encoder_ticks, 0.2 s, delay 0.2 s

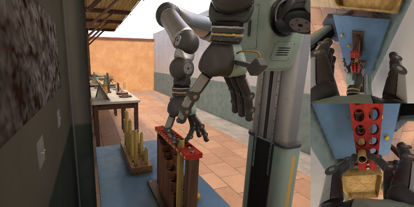R joints 99 -15 -120 81 -58 14 8, 447 137 316, -1 1 -100, -100 0 1, 19, tips 0 -19 145, 23 82 143, 0 17 146, -23 83 143. L joints 127 64 -130 110 -73 20 -47, 476 356 461, -1 -17 -99, 100 -1 -1, 126, tips 0 76 145, 23 -74 147, 0 -74 147, -23 -74 147. Torso joints 929. Base. Camera 728 721 567, -30 -93 -20, -95 31 0
3175,1877,683,2971,1386,2206,2135,19,0,-19,145,23,82,143,0,17,146,-23,83,143,3489,2774,574,3295,1216,2274,1512,126,0,76,145,23,-74,147,0,-74,147,-23,-74,147,929,0,0,2048

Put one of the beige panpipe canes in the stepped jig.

3183,1880,690,2979,1381,2209,2137,21,0,-20,145,23,83,143,0,18,146,-23,84,143,3489,2775,574,3296,1216,2274,1513,126,0,76,145,23,-74,147,0,-74,147,-23,-74,147,929,0,0,2048
